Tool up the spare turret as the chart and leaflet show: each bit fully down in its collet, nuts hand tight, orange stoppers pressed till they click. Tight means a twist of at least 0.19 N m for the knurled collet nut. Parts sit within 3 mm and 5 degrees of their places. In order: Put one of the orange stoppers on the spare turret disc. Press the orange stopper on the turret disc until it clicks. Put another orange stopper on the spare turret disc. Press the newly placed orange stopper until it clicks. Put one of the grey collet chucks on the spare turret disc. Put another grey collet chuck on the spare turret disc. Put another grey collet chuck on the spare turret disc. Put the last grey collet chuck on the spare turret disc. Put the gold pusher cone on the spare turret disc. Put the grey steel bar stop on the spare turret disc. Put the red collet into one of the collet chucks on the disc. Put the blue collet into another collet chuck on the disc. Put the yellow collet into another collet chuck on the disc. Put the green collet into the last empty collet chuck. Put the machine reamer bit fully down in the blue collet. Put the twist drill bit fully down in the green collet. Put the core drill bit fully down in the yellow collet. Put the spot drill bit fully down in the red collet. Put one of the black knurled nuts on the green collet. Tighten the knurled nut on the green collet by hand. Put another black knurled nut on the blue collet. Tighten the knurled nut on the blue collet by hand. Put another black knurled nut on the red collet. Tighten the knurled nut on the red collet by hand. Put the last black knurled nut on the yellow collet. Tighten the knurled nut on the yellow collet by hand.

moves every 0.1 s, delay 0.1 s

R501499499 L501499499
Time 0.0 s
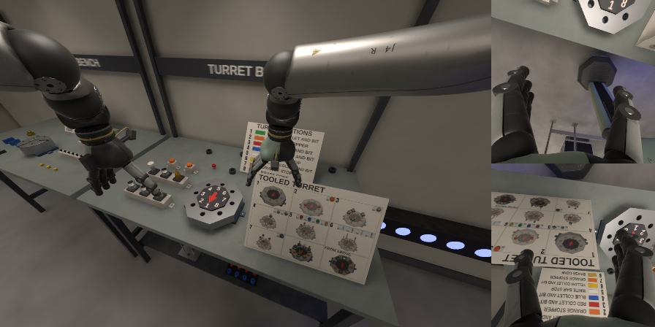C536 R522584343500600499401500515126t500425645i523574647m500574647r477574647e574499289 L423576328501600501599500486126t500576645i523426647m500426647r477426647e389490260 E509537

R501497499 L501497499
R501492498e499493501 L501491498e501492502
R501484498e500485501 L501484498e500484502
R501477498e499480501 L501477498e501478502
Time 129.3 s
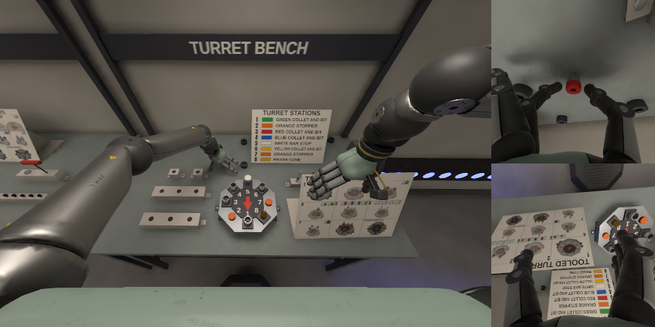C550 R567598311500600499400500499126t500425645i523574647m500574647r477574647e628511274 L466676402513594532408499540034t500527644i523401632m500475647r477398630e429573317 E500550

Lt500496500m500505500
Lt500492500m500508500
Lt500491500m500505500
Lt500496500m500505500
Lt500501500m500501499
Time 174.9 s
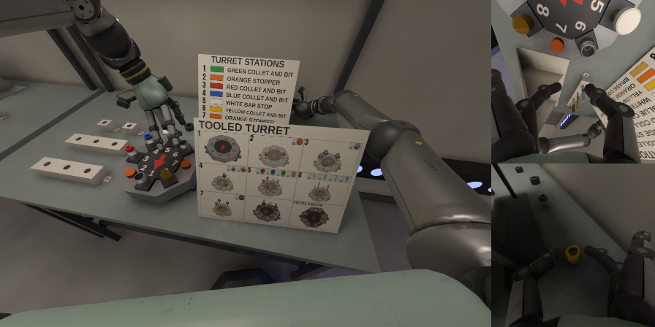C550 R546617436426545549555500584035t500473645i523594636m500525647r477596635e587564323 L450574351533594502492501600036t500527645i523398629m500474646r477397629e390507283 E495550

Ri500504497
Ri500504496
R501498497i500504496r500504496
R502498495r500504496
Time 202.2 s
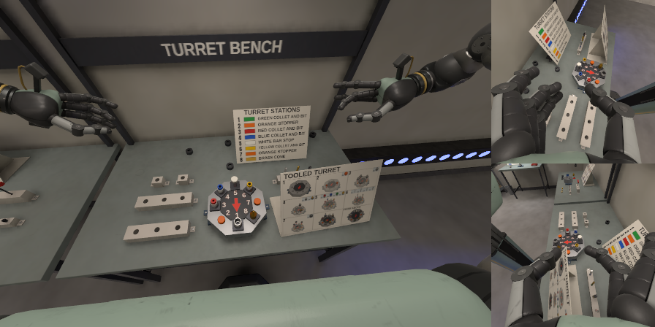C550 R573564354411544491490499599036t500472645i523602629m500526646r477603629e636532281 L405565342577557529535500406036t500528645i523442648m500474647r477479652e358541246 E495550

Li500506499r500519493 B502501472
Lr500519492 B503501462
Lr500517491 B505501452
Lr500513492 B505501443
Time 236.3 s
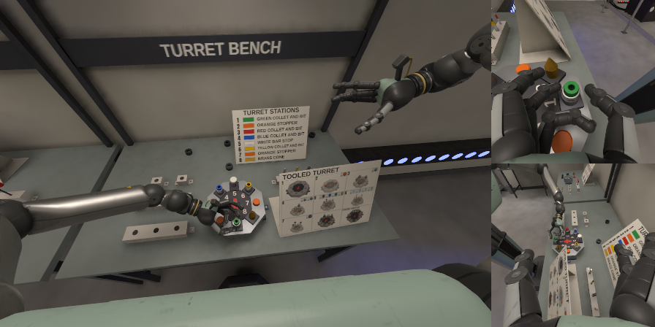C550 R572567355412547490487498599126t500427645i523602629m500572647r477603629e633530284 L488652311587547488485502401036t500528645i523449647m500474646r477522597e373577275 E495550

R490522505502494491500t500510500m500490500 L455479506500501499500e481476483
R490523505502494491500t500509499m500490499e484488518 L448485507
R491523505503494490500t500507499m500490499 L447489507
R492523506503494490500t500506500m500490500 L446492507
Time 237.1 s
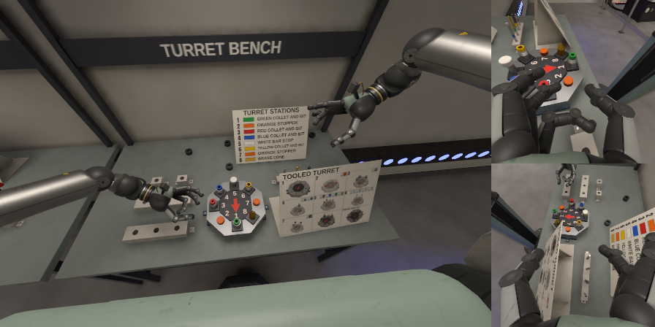C550 R566588360430568479469498595084t500444645i523602629m500547646r477603629e622524297 L448641316588547487485502401036t500528645i523449647m500474646r477522597e363563261 E495550

R491524505504494491500t500508499m500490487 L446494507e500487504
R492524505504494491500t500509496m500491491 L446494507e502486510
R492524506505494491500t500510492m500490495 L448493508
R492524506505494491500t500510489m500490498 L455494507
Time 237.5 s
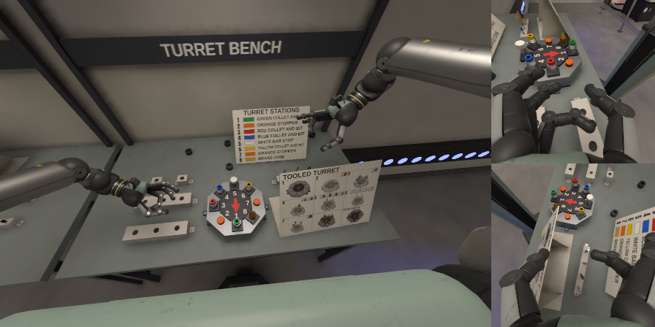C550 R562600363444579477458497591057t500455643i523602629m500531632r477603629e614524305 L422637320588546488485502401036t500528645i523449647m500474646r477522597e362557262 E495550

R492525505505494491500t500509488m500494500 L465495505
R492524505505493492500t500509491m500495500 L481497502
R492524505505493492500t500508495e486510514 L494499500
R492524505506494492500t500507499
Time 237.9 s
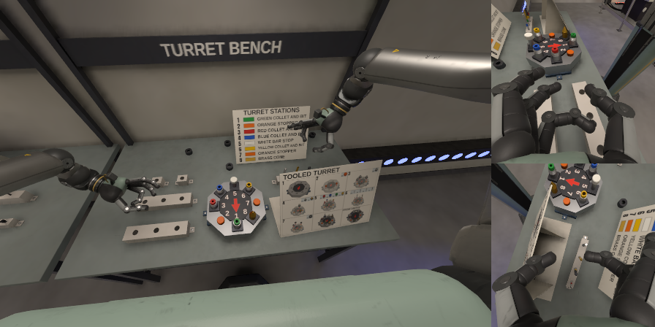C550 R559611366457587477449497586036t500468629i523602629m500522631r477603629e608526310 L409636322588546488485502401036t500528645i523449647m500474646r477522597e364555266 E495550

R492525504506494492500t500506501
R492524505506494492500t500504501
R492524505506494492500t500505499i500499501m500495498r500498501
R492524505507493493500t500501500i500501500m500500499r500500499
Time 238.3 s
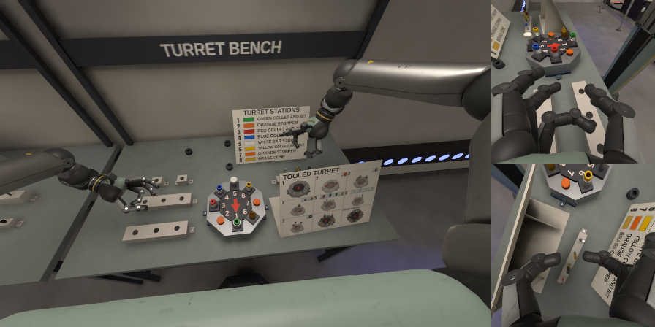C550 R555622369469593482440496580029t500474629i523602629m500521631r477602629e603529314 L409636322588547487484502401036t500528645i523449647m500474646r477522597e364555266 E495550

R492525505507493493500m500499500r500501499e487514511
R493525504507494493500t500501500m500502501
R494525504507494493500
R494525504507494493500
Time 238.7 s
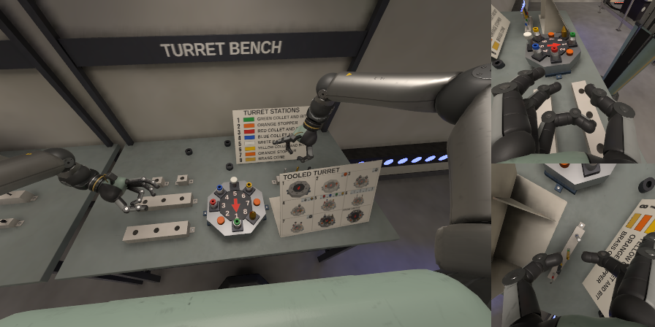C550 R553632371480597488433495574026t500476629i523602630m500520630r477603628e600533317 L409636322588547487484502401036t500528645i523449647m500474646r477522597e364555266 E495550

R494525503508493493500t500501500
R495523503507494494500
R496522502506495495500
R497521501506495496500e494518505
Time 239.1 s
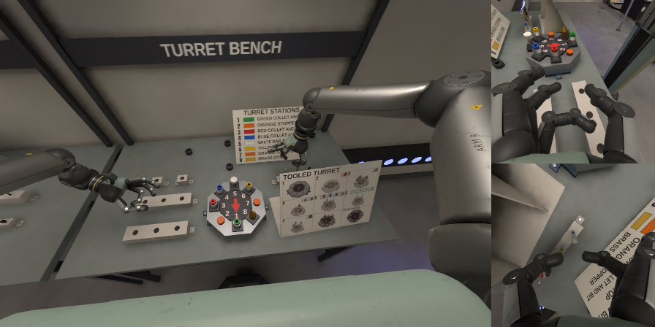C550 R550645374491600497425495566026t500477629i523601630m500520630r477603629e594538321 L409636322588547487484502401036t500528645i523449647m500474646r477522597e364555266 E495550

R498520500506496496500e495516504
R500512500e495509503
R500503499501499499500
hold
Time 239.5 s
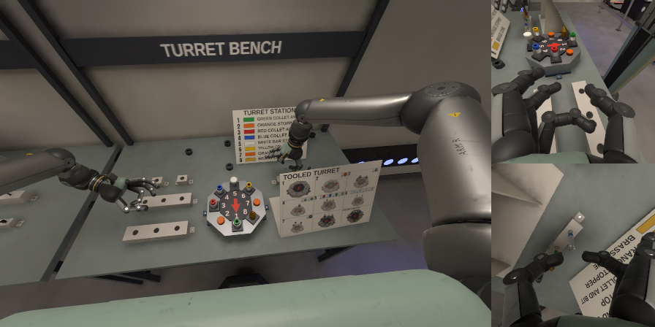C550 R549652374496600503422495562026t500477629i523601630m500520630r477603629e593543321 L409636322588547487484502401036t500528645i523449647m500474646r477522597e364555266 E495550

hold
hold
hold
L503499499
R502499499
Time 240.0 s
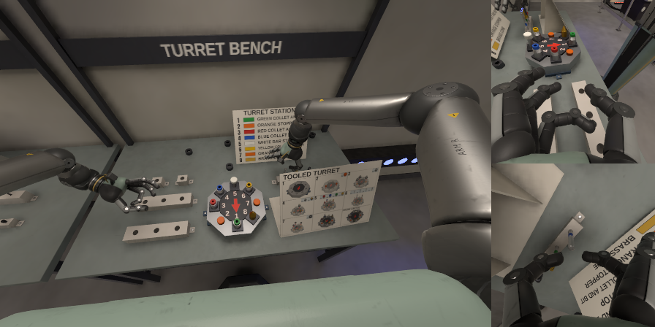C550 R549652374496600503422495562026t500477629i523601630m500520630r477603629e593543321 L409636322588547487484502401036t500528645i523449647m500474646r477522597e364555266 E495550

hold
hold
hold
R501507500m500499500 L502499499
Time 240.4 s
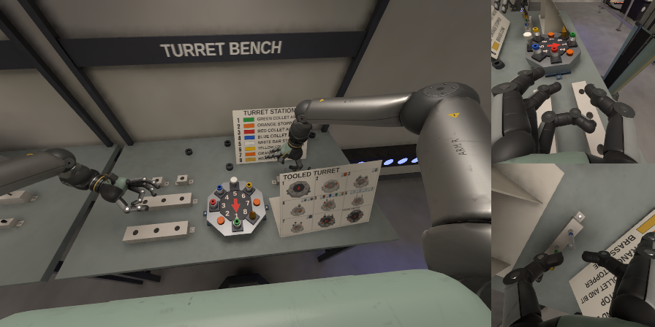C550 R549652374496600503422495562026t500477629i523601630m500520630r477603629e593543321 L410636322588547487484502401036t500528645i523449647m500474646r477522597e364555266 E495550

R502514500t500503499i500500499m500495498r500498502
R502519499501500501500t500501500i500501499m500499500r500500501
R502521499501500501500t500503499m500497499r500499501
R502518499t500505498i500500499m500493497r500496503
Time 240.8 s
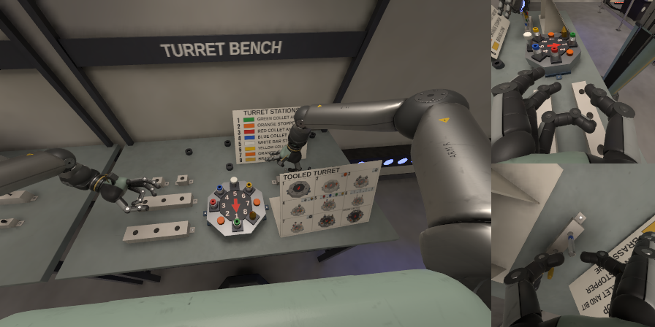C550 R549658374496600503422494562022t500478629i523599632m500518630r477603629e593546322 L410636322588547487484502401036t500528645i523449647m500474646r477522597e364555266 E495550

R501514499t500501501i500504496m500501501r500501499
Ri500504496
Ri500504496r500503498
R501499499t500499500i500504496r500503497
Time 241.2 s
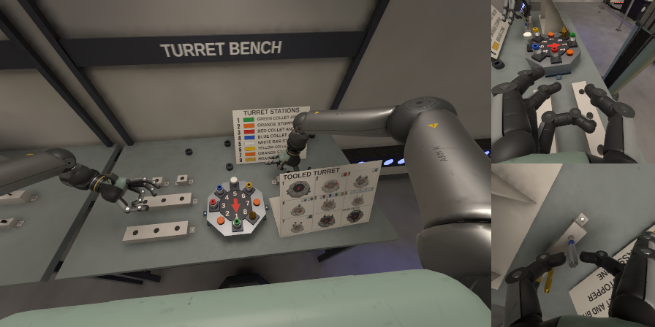C550 R549663375496600503422494562020t500480629i523599633m500518630r477601631e592550322 L410636322588547487484502401036t500528645i523449647m500474646r477522597e364555266 E495550

hold
Rt500503500m500498500
Rt500506500m500495500
hold
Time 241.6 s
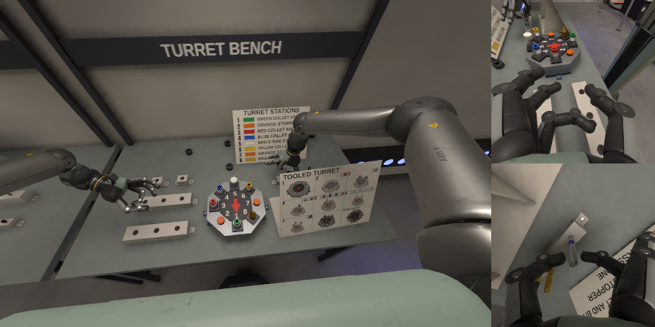C550 R550663375496600504422494562017t500482629i523598633m500517631r477603629e592550322 L410636322588547487484502401036t500528645i523449647m500474646r477522597e364555266 E495550

Rt500504500m500495500
Rt500503500m500495500
Rt500503500m500495500
Rt500502498i500504496m500495497r500499501
Rt500509493i500502499m500484489r500495504
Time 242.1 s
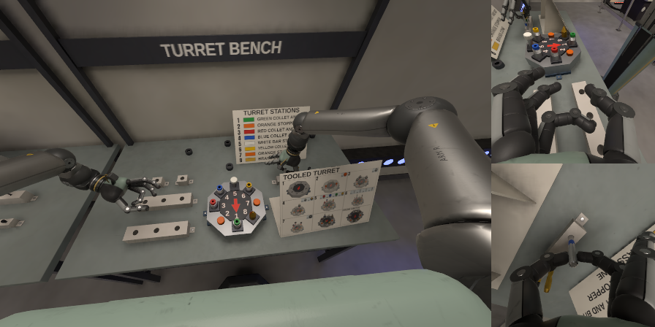C550 R550663375496600504422494562008t500486630i523598633m500512631r477603629e592550322 L410636322588547487484502401036t500528645i523449647m500474646r477522597e364555266 E495550

Rt500515488i500499501m500475480r500494505
Rt500517487i500495504m500473478r500494505
Rt500518487i500493505m500472478r500494505
Ri500493505r500494505
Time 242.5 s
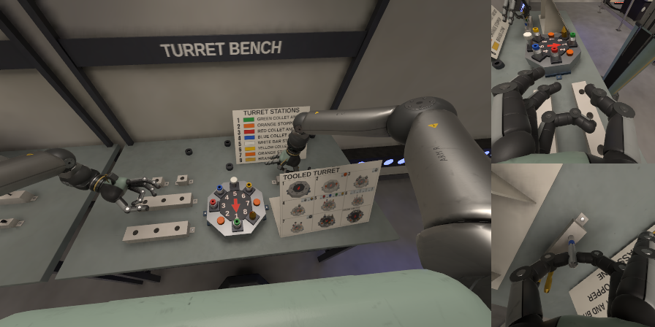C550 R550663375496600503422494562006t500487628i523594636m500511630r477596635e592550322 L410636322588547487484502401036t500528645i523449647m500474646r477522597e364555266 E495550

Ri500495503r500493505
Rt500518487i500494504r500493504
Ri500494504r500494504
R501497499i500494503r500493504
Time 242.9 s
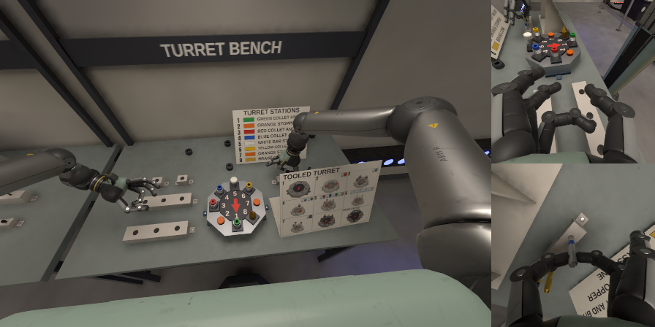C550 R550663375496600504422494562006t500487628i523588640m500511630r477588640e592550322 L410636322588547487484502401036t500528645i523449647m500474646r477522597e364555266 E495550

R501489499
R500478499
R500464498i500496502r500497501e502478498
R500453498500498500500
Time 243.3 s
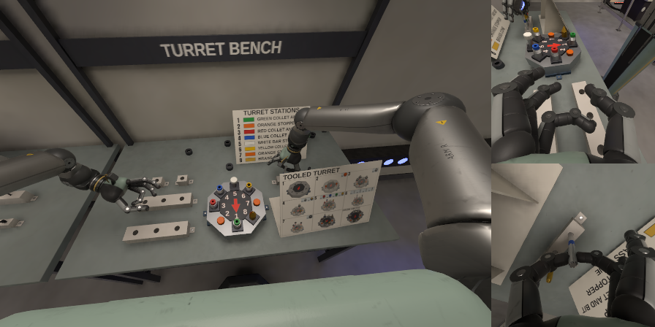C550 R549657374495600504422494562006t500487628i523583643m500511630r477583643e593548322 L410636322588547487484502401036t500528645i523449647m500474646r477522597e364555266 E495550

R497448497500492500500i500496502r500497501
R492448495500487500500i500497501r500497501
R482453493500485500500
R471459489499484500500e482475502
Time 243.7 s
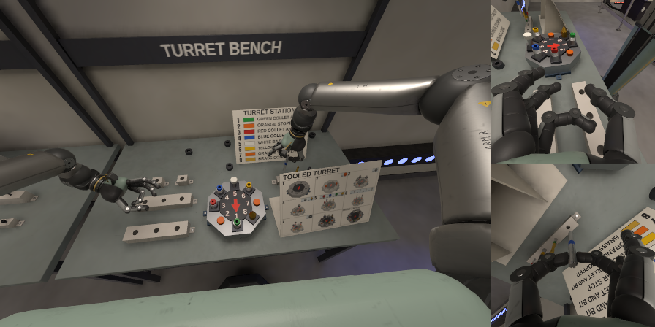C550 R545633373495600504413493548006t500487628i523578645m500510630r477578645e595532319 L410636322588547487484502401036t500528645i523449647m500474646r477522597e364555266 E495550

R461471485499484499500e475480505
R454479484500484499500e471486507
R451488482500483500500e467492509
R452495482499484500500e467497509
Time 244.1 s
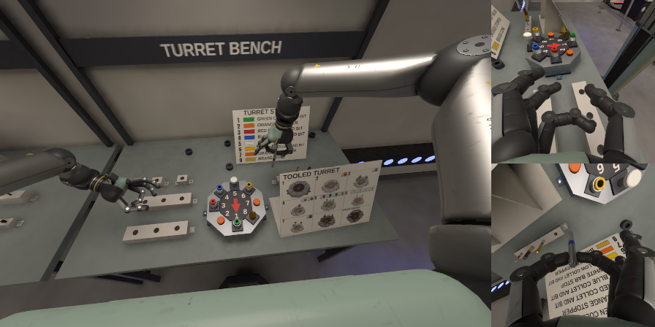C550 R526623367495600502403495525006t500487628i523578645m500510630r477578645e585525321 L410636322588546487484502401036t500528645i523449647m500474646r477522597e364555266 E495550

R450498481499484500500e463499509
R450500481500484500500e462498507
R449499481500484501500e460499506
R450499482500484501500e460500504 L501498498
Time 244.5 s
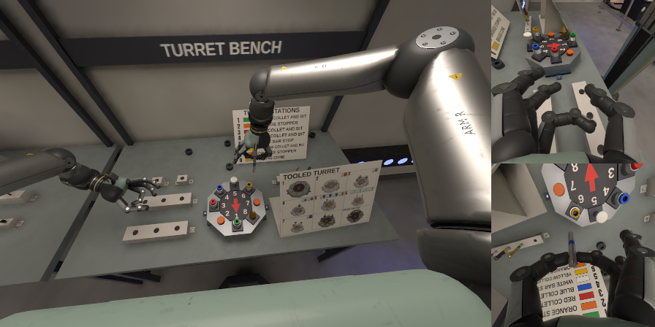C550 R507623359495600500400495504006t500487628i523578645m500510630r477578645e573524323 L410636322588547487484502401036t500528645i523449647m500474646r477522597e364555266 E495550

R451500482500484500500
R451501481500484500500
R452504482500485501500
R455509483500485501500
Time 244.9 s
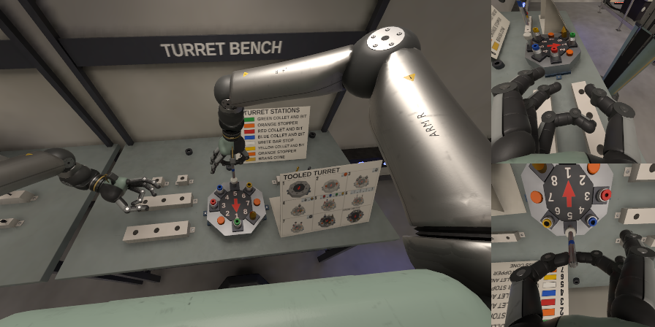C550 R482624351495600498403494478006t500487628i523578645m500510630r477578645e551525324 L410636322588547487484502401036t500528645i523449647m500474646r477522597e364555266 E495550

R465515487501487500500
R478518491501490500500
R490513495e484507498
L502499499
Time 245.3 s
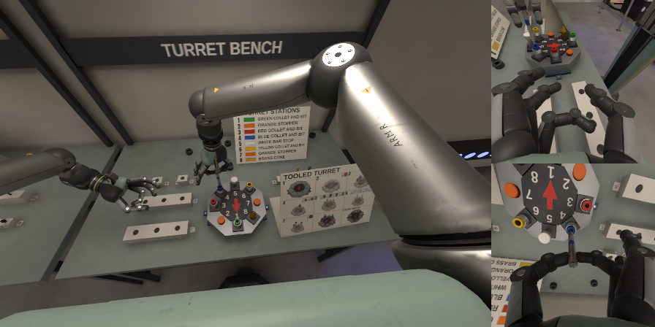C550 R471631347495600498407495463006t500487628i523578645m500510630r477578645e540528323 L411636322588546487484502401036t500528645i523449647m500474646r477522597e365555266 E495550

R502499499500500501500
hold
hold
R502501500
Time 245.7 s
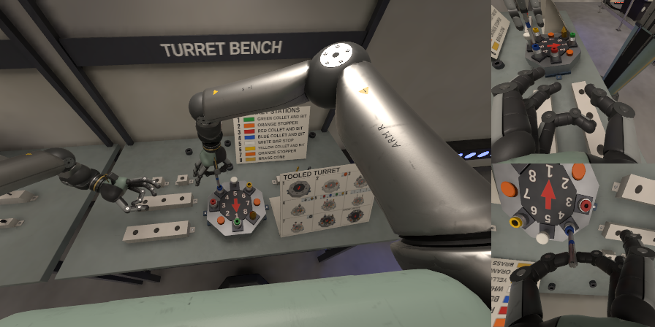C550 R471631347495600498407494463006t500487628i523578645m500510630r477578645e539528323 L410636322588547487484502401036t500528645i523449647m500474646r477522597e364555266 E495550

R503503500499500500500
R503503501
R503504501499500500500
R502504499
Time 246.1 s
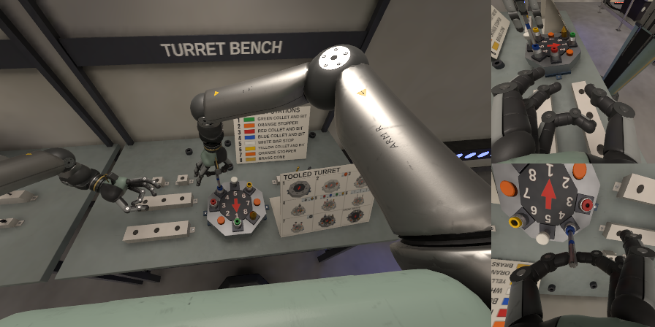C550 R472633348495600496407494463006t500487628i523578645m500510630r477578645e539530323 L410636322588547487484502401036t500528645i523449647m500474646r477522597e365555266 E495550

R502504498
R501504499
R501504499
R501504499
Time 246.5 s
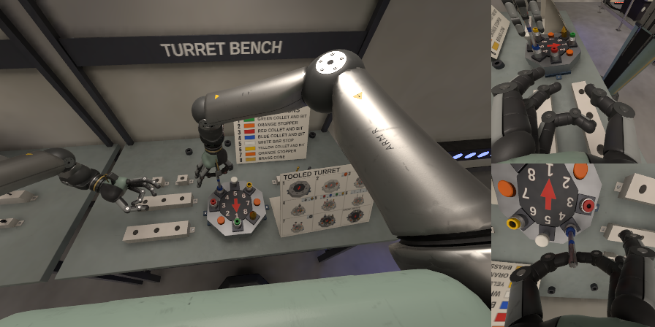C550 R472635348495600496407494463006t500487628i523578645m500510630r477578645e539531323 L410636322588547487484502401036t500528645i523449647m500474646r477522597e364555266 E495550

R502504499
R502505499
R502505499
R501504498
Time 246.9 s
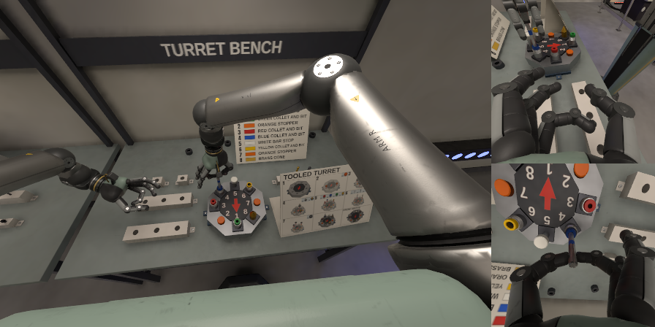C550 R472637348495600496407494464006t500487628i523578645m500510630r477578645e539532324 L410636322588547487484502401036t500528645i523449647m500474646r477522597e364555266 E495550

R501504498
R501504499
R502504499
R502504498
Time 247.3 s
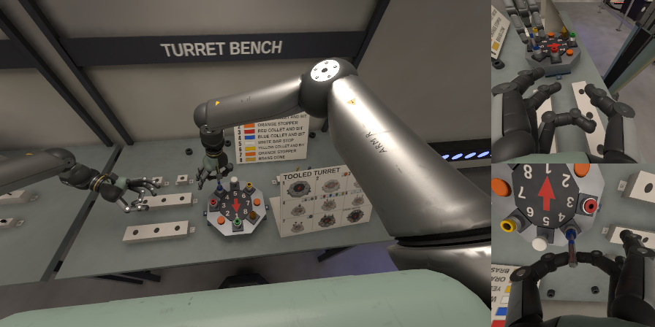C550 R472640348495600496407494463006t500487628i523578645m500510630r477578645e538534324 L410636322588547487484502401036t500528645i523449647m500474646r477522597e365555266 E495550

R501505498
R501505499
R501504499
R502504499
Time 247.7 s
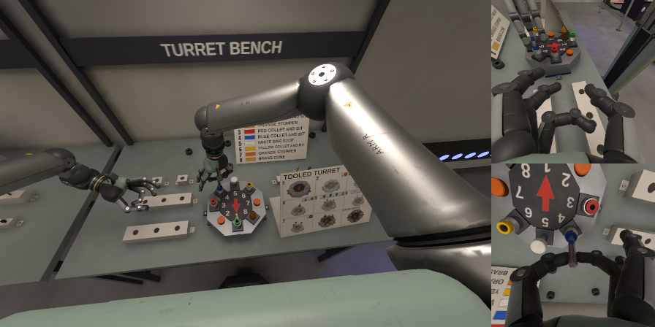C550 R472643347495600496407494463006t500487628i523578645m500510630r477578645e538536324 L410636322588547487484502401036t500528645i523449647m500474646r477522597e365555266 E495550

R502504499
R501504499
R501504498
R502505498
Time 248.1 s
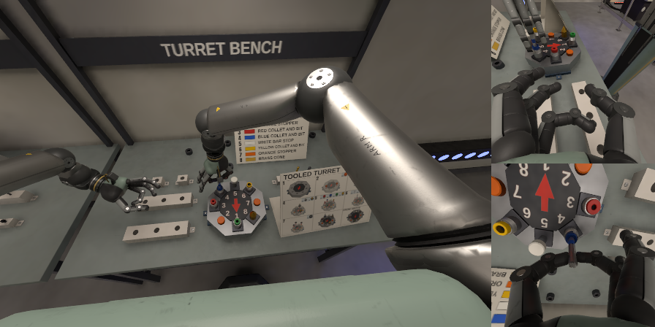C550 R472645347495600496407494463006t500487628i523578645m500510630r477578645e538538324 L410636322588547487484502401036t500528645i523449647m500474646r477522597e365555266 E495550

R502504499
R501502499
hold
hold
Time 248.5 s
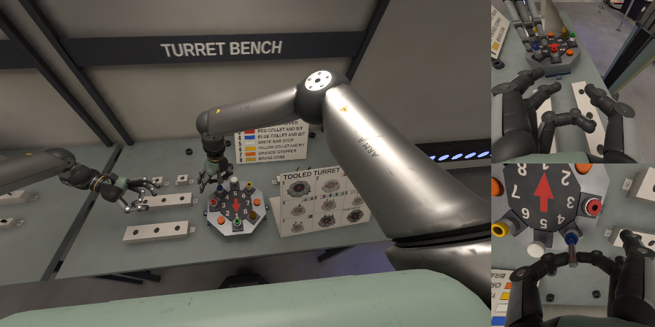C550 R472646348495600496407494464006t500487628i523578645m500511630r477578645e537538324 L410636322588547487484502401036t500528645i523449647m500474646r477522597e364555266 E495550

hold
R501499499
hold
hold
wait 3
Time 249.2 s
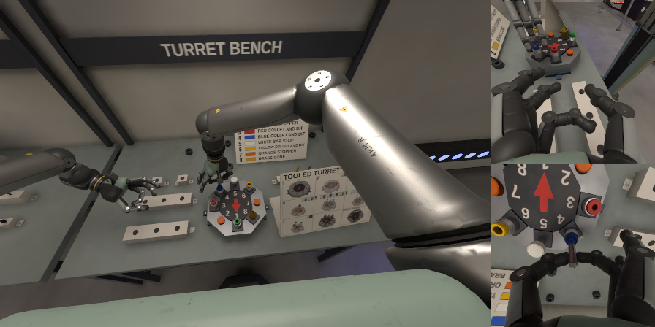C550 R472646347495600496407494463006t500487628i523578645m500511630r477578645e537538324 L410636322588547487484502401036t500528645i523449647m500474646r477522597e365555266 E495550

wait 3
R502500499t500510494m500484490
R502501499t500500499m500499500
Rt500499500m500500501
Rt500499500m500501500
R501501499500501500500t500499500
R501500499t500498500m500501499
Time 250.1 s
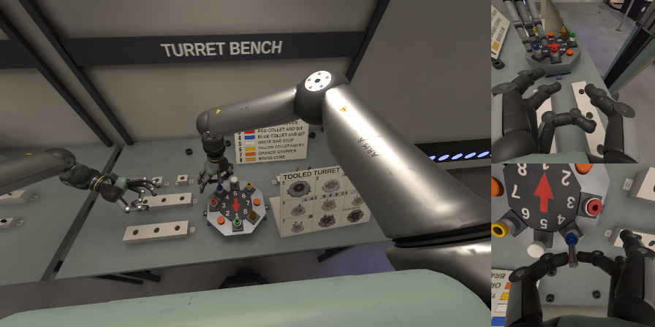C550 R472646348495600496407494464009t500485628i523578645m500512631r477578645e538538324 L410636322588547487484502401036t500528645i523449647m500474646r477522597e364555266 E495550

Rt500495500i500502499m500505499r500502499
Rt500492501i500512494m500508500r500512494
Rt500495500i500514492m500506500r500517491
Rt500498500i500514492r500516490
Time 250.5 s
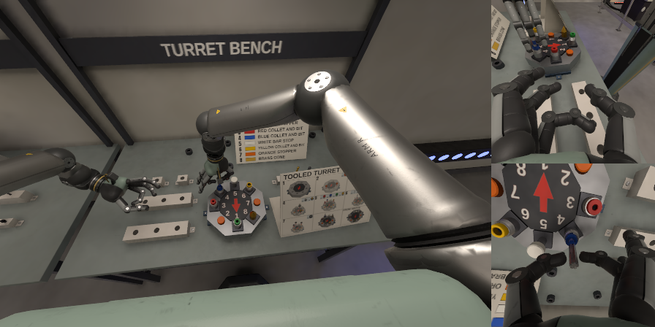C550 R472646347495600496407494464021t500479629i523587641m500519630r477589640e538539324 L410636322588547487484502401036t500528645i523449647m500474646r477522597e364555266 E495550

R501496499i500513491r500511492
R501482499i500511492r500507494
R504468499t500500501i500507494r500508493
R519467503
